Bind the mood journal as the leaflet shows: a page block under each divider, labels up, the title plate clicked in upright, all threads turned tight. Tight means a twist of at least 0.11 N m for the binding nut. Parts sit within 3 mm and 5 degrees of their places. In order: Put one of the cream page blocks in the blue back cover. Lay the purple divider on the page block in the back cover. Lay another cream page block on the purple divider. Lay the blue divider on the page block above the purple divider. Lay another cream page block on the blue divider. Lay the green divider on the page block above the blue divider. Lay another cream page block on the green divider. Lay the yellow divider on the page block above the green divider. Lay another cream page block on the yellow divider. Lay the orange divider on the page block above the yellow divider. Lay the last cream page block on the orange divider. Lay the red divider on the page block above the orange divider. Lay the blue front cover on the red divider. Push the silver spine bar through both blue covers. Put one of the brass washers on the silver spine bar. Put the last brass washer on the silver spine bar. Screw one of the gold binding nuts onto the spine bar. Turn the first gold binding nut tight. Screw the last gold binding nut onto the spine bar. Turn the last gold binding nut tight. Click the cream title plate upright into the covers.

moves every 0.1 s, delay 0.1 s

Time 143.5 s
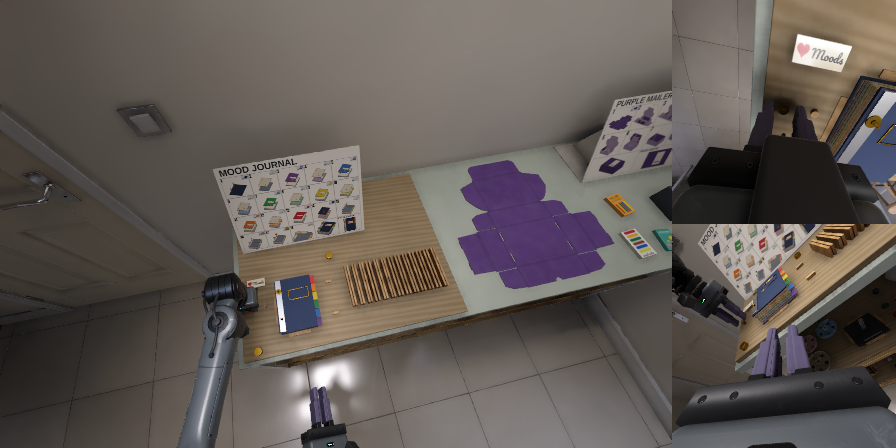C562 R492706246479526594587548506013e569647177 L439716296499600500598501522028e442654206 E500562

L500504500
hold
hold
L500500500500500500472
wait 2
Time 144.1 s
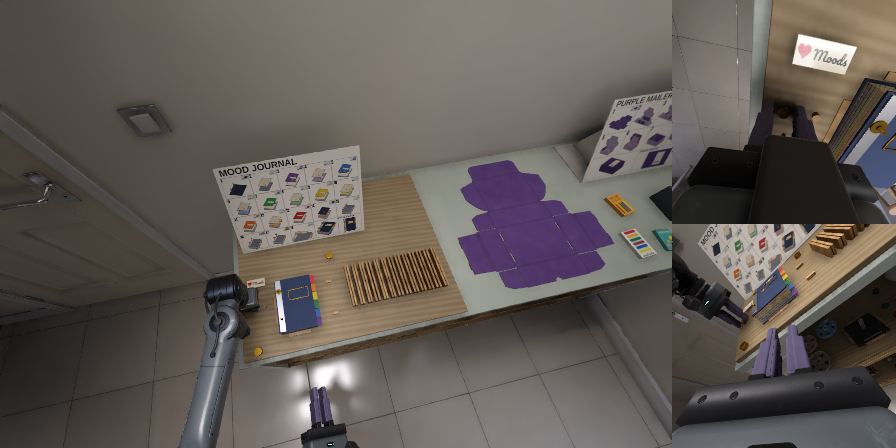C562 R492706246479526594587548506013e569647177 L439718297499600500598501522028e443654207 E500562

hold
hold
hold
L500498500
L500493500
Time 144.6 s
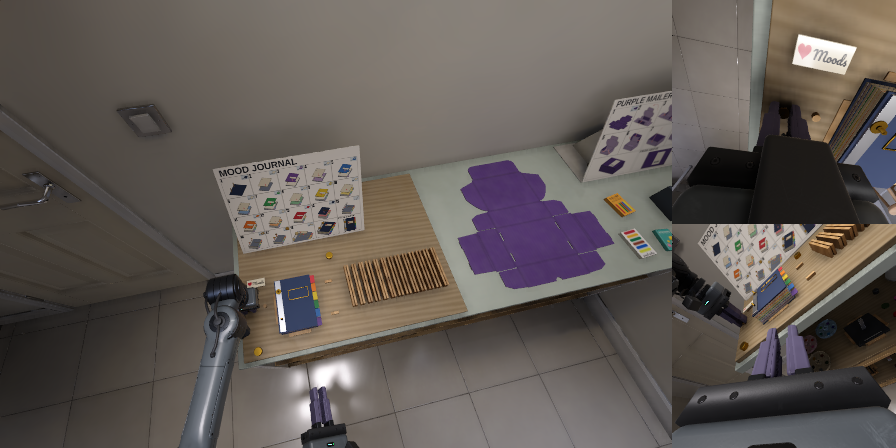C562 R492706246479526594587548506013e569647177 L439718297499600500598501522015e443654207 E500562

L500486500
L500476500
L501467499
L510467496
